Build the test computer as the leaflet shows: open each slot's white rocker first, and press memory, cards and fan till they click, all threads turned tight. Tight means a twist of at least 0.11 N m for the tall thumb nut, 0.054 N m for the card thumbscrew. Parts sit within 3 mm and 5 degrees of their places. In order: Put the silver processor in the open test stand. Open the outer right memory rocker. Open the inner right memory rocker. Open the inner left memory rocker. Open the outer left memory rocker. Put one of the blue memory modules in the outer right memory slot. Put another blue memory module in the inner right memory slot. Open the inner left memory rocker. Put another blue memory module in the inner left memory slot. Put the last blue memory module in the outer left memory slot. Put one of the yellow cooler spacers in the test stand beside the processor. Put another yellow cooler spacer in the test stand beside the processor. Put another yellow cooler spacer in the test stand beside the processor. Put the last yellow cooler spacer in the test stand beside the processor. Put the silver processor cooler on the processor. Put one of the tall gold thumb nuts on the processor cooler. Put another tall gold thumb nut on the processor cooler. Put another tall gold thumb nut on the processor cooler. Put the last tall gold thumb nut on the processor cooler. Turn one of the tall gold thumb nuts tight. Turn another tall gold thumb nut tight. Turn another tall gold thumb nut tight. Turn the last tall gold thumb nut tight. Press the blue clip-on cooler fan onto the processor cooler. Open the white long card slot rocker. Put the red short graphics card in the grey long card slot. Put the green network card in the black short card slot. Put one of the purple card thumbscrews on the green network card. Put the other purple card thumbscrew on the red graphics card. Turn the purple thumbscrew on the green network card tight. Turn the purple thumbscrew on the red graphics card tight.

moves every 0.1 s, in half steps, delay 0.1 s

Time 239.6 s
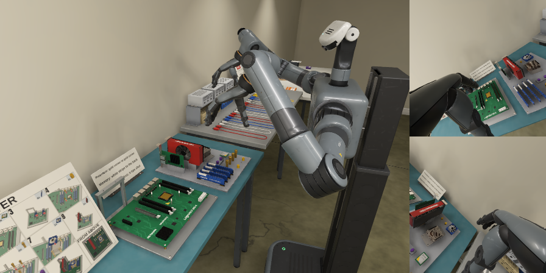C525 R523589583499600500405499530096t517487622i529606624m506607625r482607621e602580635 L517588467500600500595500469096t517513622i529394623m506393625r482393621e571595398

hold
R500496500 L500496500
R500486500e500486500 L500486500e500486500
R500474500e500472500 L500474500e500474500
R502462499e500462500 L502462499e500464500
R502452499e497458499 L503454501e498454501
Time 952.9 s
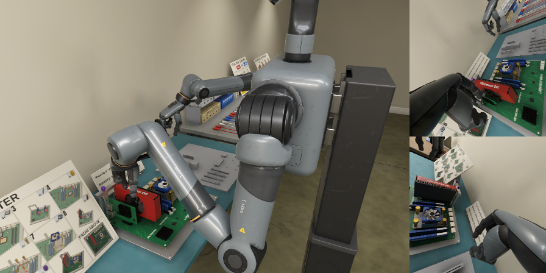C525 R463621518500600500405500469007t516530624i525563625m506544574r487540567e573571551 L446621419500600500548500412030t517477623i526430625m506430624r487460566e519621365

L518492464498488501500e548512575
L515498475497492499500e543512624
L511502490e524502586
hold
hold
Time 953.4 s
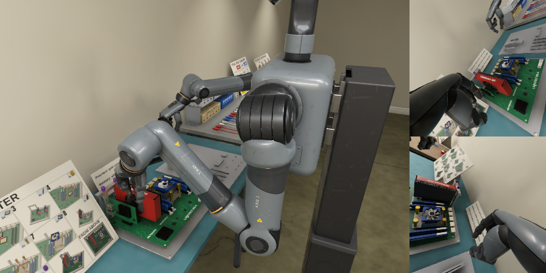C525 R463621519500600500405500469007t516530624i525563625m506544574r487540567e573571551 L451619412500600500555500416030t517477623i526430625m506430624r487460566e532623381

hold
hold
hold
hold
hold
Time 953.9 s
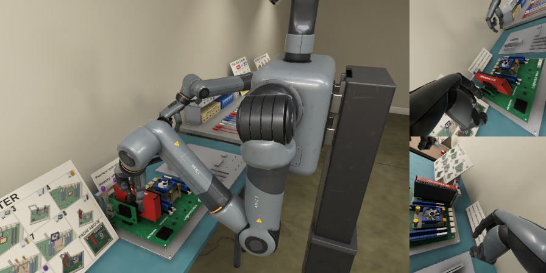C525 R463621518500600500405500469007t516530624i525563625m506544574r487540567e573571551 L451619412500600499554499416030t517477623i526430625m506430624r487460566e531623381

hold
hold
hold
hold
hold
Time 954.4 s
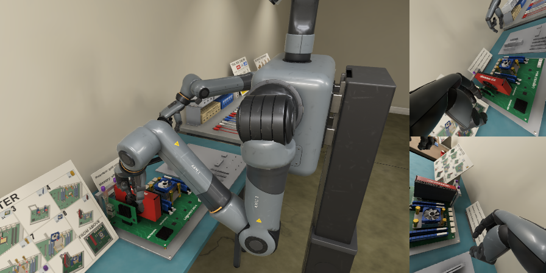C525 R463621518500600500405500469007t516530624i525563625m506544574r487540567e573571551 L451619412500600499554499416030t517477623i526430625m506430624r487460566e531623381

hold
hold
hold
hold
hold
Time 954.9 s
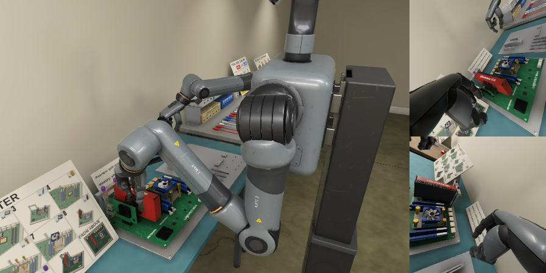C525 R463621518500600500405500469007t516530624i525563625m506544574r487540567e573571551 L451619412500600499554499416030t517477623i526430625m506430624r487460566e531623381

hold
hold
hold
hold
hold
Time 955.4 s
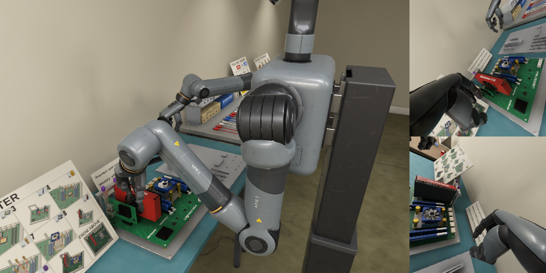C525 R463621518500600500405500469007t516530624i525563625m506544574r487540567e573571551 L451619412500600499554499416030t517477623i526430625m506430624r487460566e531623381

done
